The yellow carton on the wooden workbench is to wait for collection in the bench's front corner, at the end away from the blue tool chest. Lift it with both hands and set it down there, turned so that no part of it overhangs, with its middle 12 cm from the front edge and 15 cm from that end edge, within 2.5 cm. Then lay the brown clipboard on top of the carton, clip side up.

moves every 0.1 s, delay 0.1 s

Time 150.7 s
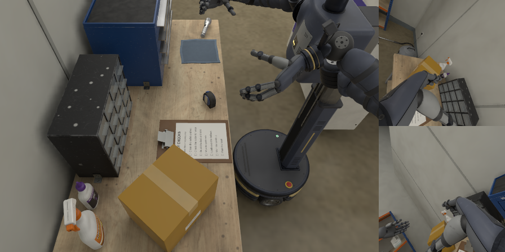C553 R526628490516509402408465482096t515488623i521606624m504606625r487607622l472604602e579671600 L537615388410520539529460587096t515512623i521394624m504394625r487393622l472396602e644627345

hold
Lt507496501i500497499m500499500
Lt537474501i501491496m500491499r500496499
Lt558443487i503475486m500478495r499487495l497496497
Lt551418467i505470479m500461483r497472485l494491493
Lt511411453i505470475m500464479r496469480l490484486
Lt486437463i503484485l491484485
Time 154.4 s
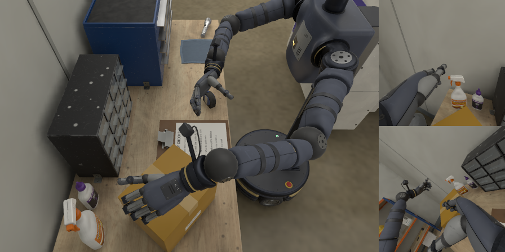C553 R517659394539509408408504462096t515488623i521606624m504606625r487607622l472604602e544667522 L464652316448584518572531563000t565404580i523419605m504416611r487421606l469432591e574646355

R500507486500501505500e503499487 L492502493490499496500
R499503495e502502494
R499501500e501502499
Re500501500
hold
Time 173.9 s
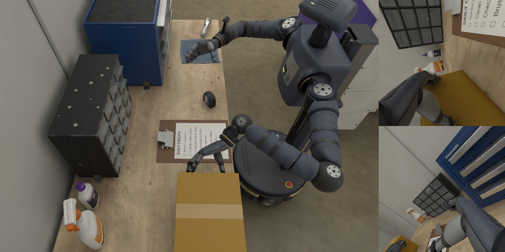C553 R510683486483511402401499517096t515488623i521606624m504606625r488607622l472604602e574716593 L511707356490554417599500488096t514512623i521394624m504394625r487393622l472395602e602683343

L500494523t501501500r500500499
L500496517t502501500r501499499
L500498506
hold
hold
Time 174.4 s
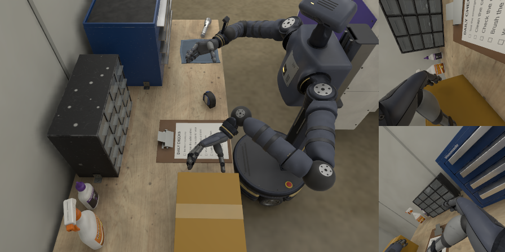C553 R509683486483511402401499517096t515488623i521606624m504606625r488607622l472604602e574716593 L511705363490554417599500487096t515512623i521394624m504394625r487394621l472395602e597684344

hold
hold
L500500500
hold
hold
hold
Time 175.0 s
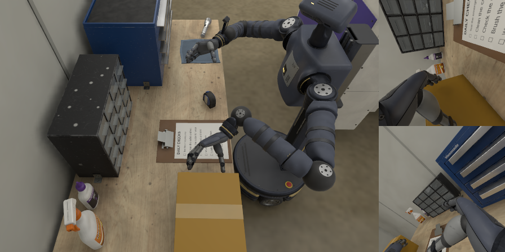C553 R510683486483511402401499517096t515488623i521606624m504606625r488607622l472604602e574716593 L511705363490554417599500487096t515512623i521394624m504394625r487394621l472395602e597684344

hold
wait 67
R498501497 L512504502504497497500t500492502i500503501m500504500r500504500l500502501
R495502493501499500500 L526509505509493494500t500482502i500512501m500512500r500512500l500509505
R493504489502498500500 L538513507514490492500i500512501m500513500r500513500
R492505487503498500500 L547518507517487490500t500487500i500511500m500512500r500512500
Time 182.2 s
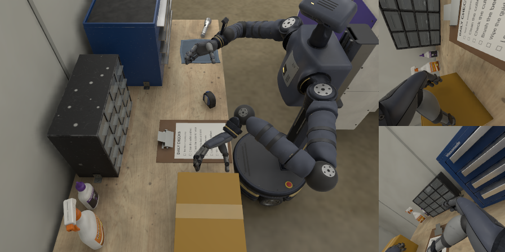C553 R508684483485512402401498515096t515488623i521606624m504606625r488607622l472604602e572716591 L522709365501565424600493496078t515497625i521406626m504404625r487404621l472402606e601683343

R491506486504498499500 L552522508517485488500t500496499i500510499m500512500r500513500l501510503
R490506485504498499500 L554526509517483486500t500499500i500505500m500506500r500505500l501509503
R489507485504498499500 L554529510517482485500t500488500i500504500m500503500r500505500l500507502
R490507485504498499500 L553530511516480484500t500496500i500503500m500503500r500502500l499500500
R490506485504499500500 L551529513515479483500t500491500i500505500r500503500l499499499
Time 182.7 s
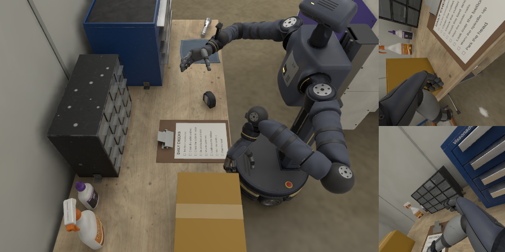C553 R502688475489520403401499511096t515488623i521606624m504606625r488607622l472604602e564714584 L552724371540579454592466521057t515486624i521414626m504414625r487415621l473416611e612682341

R490506484504499500500 L550528514514478482500t501482497i500513499m500508499l499498499
R490506484504498499500 L547527516513477481500t500503500i500501500m500502500l499497499
R490507485504498499500 L545525517511477481500l499497499
R490506485504499500500 L542522519509477480500t499513501
R490506485504499499500 L539519520508477479500
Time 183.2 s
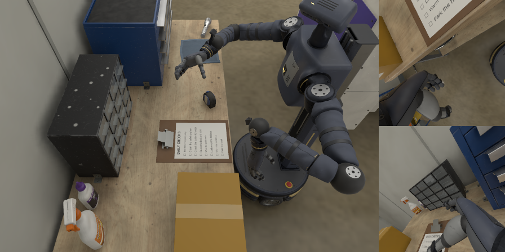C553 R497692466492527404400499508096t515488623i521606624m504606625r488607622l472604602e558712577 L580738381577564495559431542055t515488624i521418625m504418625r487417621l473418611e617681340

R490506485504499499500 L536516520507478478500m500499500
R490507484505498500500 L534513521506478477500
R490506484505498500500 L531509522505479477500
R490506485504499499500 L528506522504480476500
R491506485504499499500 L524503522503482475500
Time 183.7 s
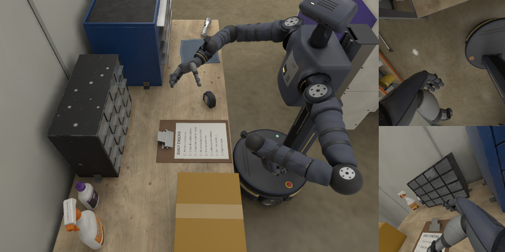C553 R492696459495535406400500505096t515488623i521606624m504606625r488607622l472604602e553709571 L597742393590529532511413548057t515489624i521417625m504417625r487417621l473418611e616682340

R491507484505499500500 L522501522502483475500
R490506485505499500500 L519499522501483474500
R491506485505499500500 L516496522500484473500
R491506484505499500500 L512494521500486473500
R491507484505499499500 L509492520500487472500e488509502
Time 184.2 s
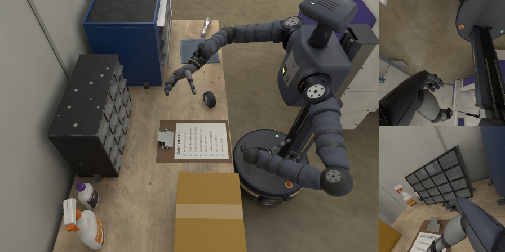C553 R486700449498544410400500502096t515488623i521606624m504606625r488607622l472604602e547704560 L608740407576480562448424540057t515489624i521417625m504417625r487417621l473418611e610689341

R491506484505499499500 L505491519500487472500
R491506484505499500500 L501490519500487472500
R491507484505500500500 L498489518500488471500
R492506484505500500500 L494489516499489471500
R492507484505499500500 L490489514499489472500
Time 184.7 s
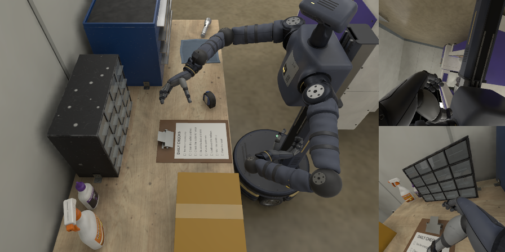C553 R481704441500551414400501501096t515488623i521606624m504606625r488607622l472604602e544701552 L607733417543451576411461525057t515489624i521417625m504417625r487417621l473418611e606693343

R491507484506499500500 L487489512500489471500
R492507484506500500500 L484490509500490471500
R492507484506500500500 L481491507500490471500
R492507484506500500500 L478493505500490471500
R493507484506500500500 L475495502501490471500e497503501
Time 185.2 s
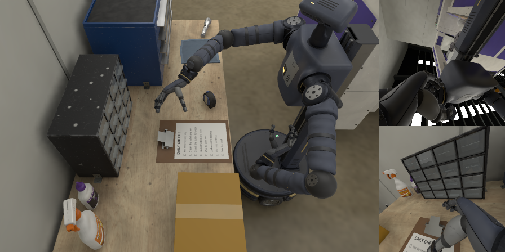C553 R476709431502562421400502499096t515488623i521606624m504606625r488607622l472604602e541696538 L595727423491441580402520504057t515489624i521417625m504417625r487417621l473418611e605699344

R493507484506500501500 L473497498501490471500
R493508484506500501500e499486478 L471498494502490470500
R494507484507500500500e499479476 L470500490503490470500
R494506484506500500500e501480476 L469503487503490471500
R495507485506500501500e502486475 L469505482505490471500
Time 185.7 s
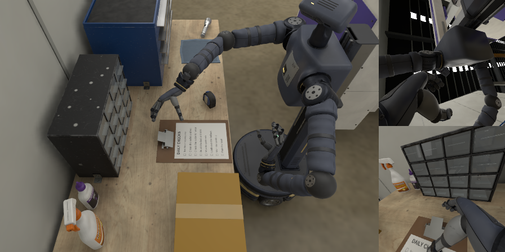C553 R473713424502570428400502499096t515488623i521606624m504606625r488607622l472604602e541690527 L579727420451454574425566491057t515489624i521417625m504417625r487417621l473418611e605699344

R495508486506501501500e504491475 L469507478506490471500
R496507487505501501500 L469510474508491471500
R496506487505501501500 L470511472510491473500
R497506489504501500500 L474512472510491476500
R498505491503501500500 L478512474510493480500
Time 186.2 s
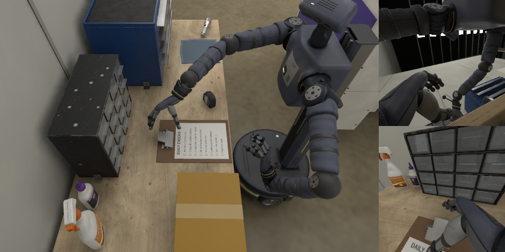C553 R470718416501577436400501500096t515488623i521606624m504606625r488607622l472604602e544685511 L559734405420482557476597496057t515489624i521417625m504417625r487417621l473418611e609698343

R499504494503501501500 L483510479508494485500
R499503496502501501500 L487507485506495490500
L493503492504497494500
hold
R500500500
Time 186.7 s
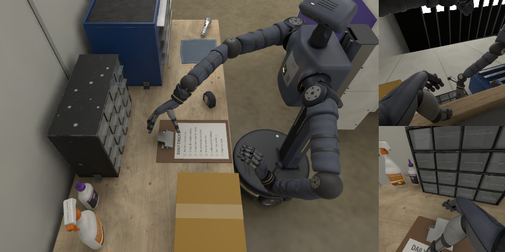C553 R469719414499579438400500501096t515488623i521606624m504606625r488607622l472604602e545685507 L553738397414491551493600505057t515489624i521417625m504417625r487417621l473418611e609698343

hold
L501500500
R500501500 Lt500495500i500504500m500504500r500504500l499495498
R500510500 L499500500i500505500m500505500r500505500l499496498
R501520500 L498500501t500495500i500505500m500505500r500505500l499496498
R502523500 L497500501t500496500i500505500m500505500r500505500l499497498
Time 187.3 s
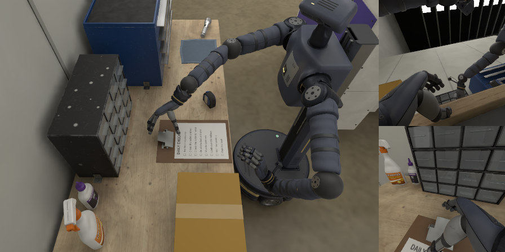C553 R469722414499579438400500501096t515488623i521606624m504606625r488607622l472604602e545685506 L553738397414491551493600505049t515485624i521421625m504421625r487420621l473417611e609698343

R506520500 Lt500496500i500505500m500505500r500505500l499497498
R520512500 L498499500t500496500i500505500m500505500r500505500l499497498
R534505500 L498499500t500496500i500505500m500505500r500505500l499492498
R537501501 L498499501t500496500i500505500m500505500r500505500
R534500501 L498500501t500496500i500505500m500505500r500505500
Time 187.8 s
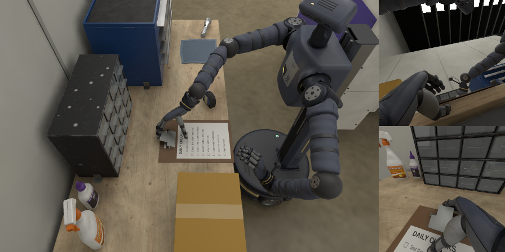C553 R482729413499579438400499502096t515488623i522608623m504606625r488607622l472604602e543689516 L551737398414491551493600505035t515479624i521429625m504429625r487429621l472412610e609698343

R530500500 L498500500t500496500i500505500m500505500r500505500
R526500499i499497501 L498500499t500496500i500505500m500505500r500505500
R520500499 L498499500t500496500i500505500m500505500r500505500
R512499500i499496501 L498499500t500496500i500505500m500505500r500505500
R502492500 L498500500t500496500i500505500m500505500r500505500
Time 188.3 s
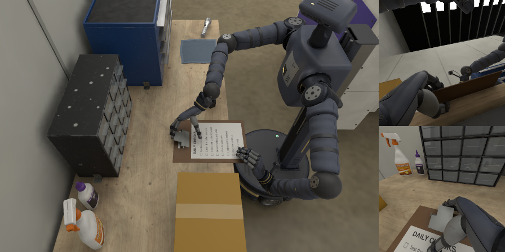C553 R494729413499579438400500501096t515488623i521606624m504606625r488607622l472604602e541689521 L550737397414491551493600505022t515474625i521437626m504437625r487436622l472410609e609698343

R495482501i500498501 L498500500t500496500i500506500m500505500r500505500
R495471503498500500500i500501500 L498500500t500496500i500506500m500505500r500505500
R499463507495500500500 L498500500t500496500i500506500m500505500r500505500
R502459516493500500500 L498499501t499496500i500506500m500505500r500505500
R503458525493500500500 L498499501t499496500i500506500m500505500r500505500
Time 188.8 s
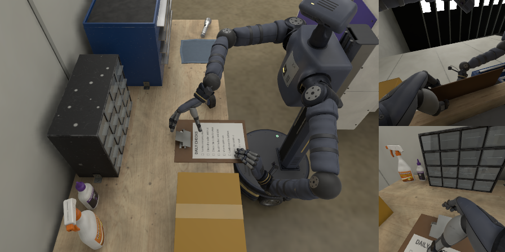C553 R493713416499575433400500502096t515488623i521605624m504606625r488607622l472604602e540682526 L549737397414491551493600505008t515468625i521445626m504444625r487444622l472410609e608698343

R505462532493499500500 Lt500496500m500505500r500505500
R506467537494499499500 Lt500495500i500502499l501500500
R506472541494500499500 L500495500499500501500t500495500i500501499m500500499r500501500
R506477544494500500500 L500488499499500502500t500495500m500499499
R507481546495499500500 L500477498498500503500t501491497i500505498m500503499r500502499
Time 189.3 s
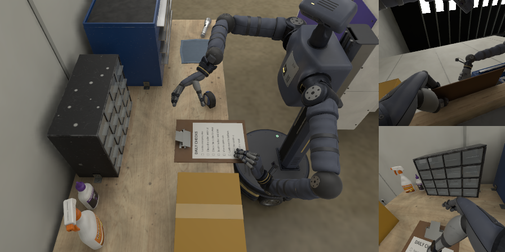C553 R496695437499566425400500502096t515488623i521605624m504606625r488607622l472604602e541677550 L548735397414490551491600504001t515465626i521450625m504447625r487448622l472410609e609697342

R508483547495499500500 L500469497497500504500t503478491i499511496m500507498r500503499
R508487543496500500500 L500465496497500505500t504466483i498518492m501510496r501504498l500501500
R506491536497500499500 L501465496498500505500t504463481i498518492r501504498
R504494527498499499500 L500472497499500505500l500502500
R503496520 L500481498499500504500t504465482m500507496l500502501
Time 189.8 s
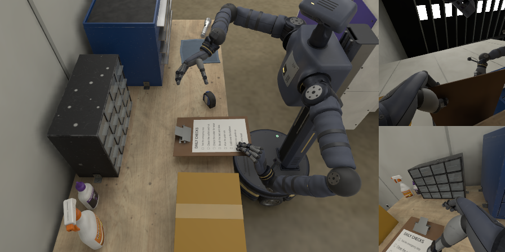C553 R500688458499561421400500501096t515488623i521605624m504606625r488607622l472604602e548678571 L548718395415487551484599499000t515464625i521451625m505451624r488450621l472411609e618685340

R501498511499500500500 L500491499r500503499l500503501
hold
Ll501500500
L500499500501500502500
L500499500
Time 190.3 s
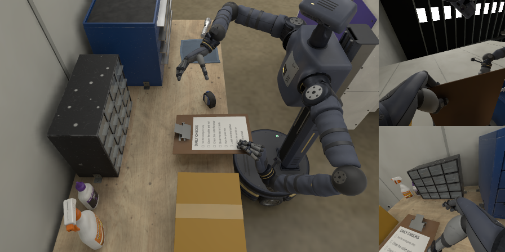C553 R500688461499560420400500501096t515488623i521605624m504606625r488607622l472604602e549678574 L548715395415486551483598498000t515464625i520452625m504451624r488450621l472412610e620684340

R501500501
L501498500
L501487497501500503500
L502475491500500505500
L505466480499499509500
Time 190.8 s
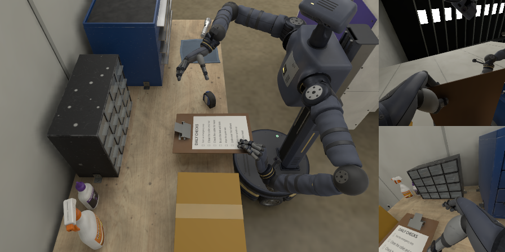C553 R500688461499560420400500501096t515488623i521605624m504606625r488607622l472604602e549678574 L548710393416484551480598498000t515464624i520452625m504451624r488450621l472412610e622681340

L508462469498498513500
L507464458498498516500e521487501
Re499503499 L506469450498498516500e514494502
L503474445499498514500
L500479444500498510500i499516493r501504498l500499500
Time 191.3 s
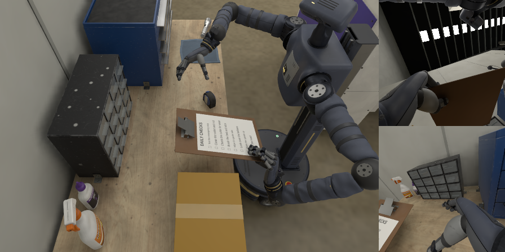C553 R500688461499560420400500501096t515488623i521605624m504606625r488607622l472604602e549679574 L552692369420466550457590492000t515464624i520452625m504451624r488450621l472412610e631674341

L497481443501498506500
L494484441502498502500
L491486441502498498500
L489489441503497494500
L488492440504497491500
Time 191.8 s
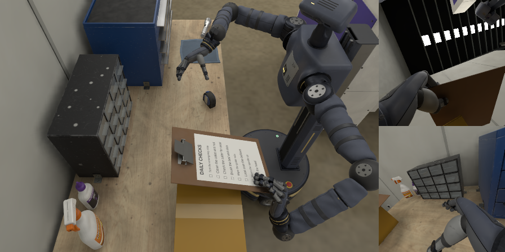C553 R500688461499560420400500501096t515488623i521605624m504606625r488607622l472604602e549679574 L548683337419466547458590492000t515464624i520451625m504451624r488451621l472412610e629676341

L487493441504498489500
L487496447504498488500
L488499454504497488500
L490503463504498491500
L493506473503498493500
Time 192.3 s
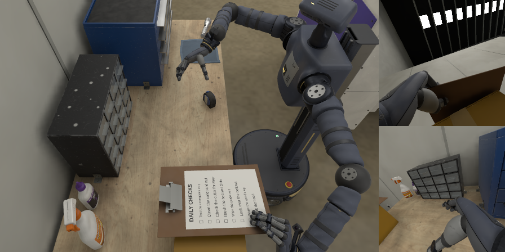C553 R500688461499560420400500501096t515488623i521605624m504606625r488607622l472604602e549679574 L542683309412482544478598496000t515464624i520451625m504451624r488451621l472412610e619683340

L495511486504499494500
L498514496505499494500
L500513500505499495500
L501510500504499496500t504465482r500501499
L499507501503499496500
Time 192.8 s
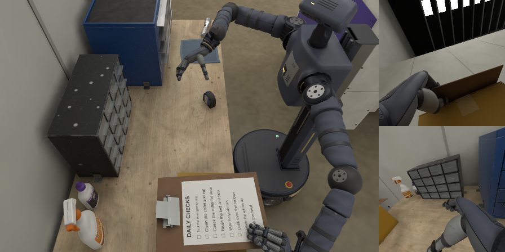C553 R500688461499560420400500501096t515488623i521605624m504606625r488607622l472604602e549679574 L541689305410489542489599502000t515463624i520451625m504451624r488451621l472412610e617684340

L499504500
L500503500500500499500
Lm500509495
hold
hold
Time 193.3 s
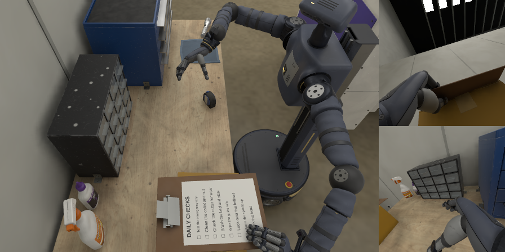C553 R500688461499560420400500501096t515488623i521605624m504606625r488607622l472604602e549679574 L541690305410490542491600503000t514463624i520451625m502450624r488450621l472412610e618684340

L499503500500501499500t502482493i500508497m502505498r500502499
Lt501500500i500499500m502500500r501500500
L500503500t500501500i500499500m501499500r500498500l500499500
L501503500t500503500i500498500m500498500r500497500l500497499
L501502500t500504500i499498500m500497499r500496500l500496499
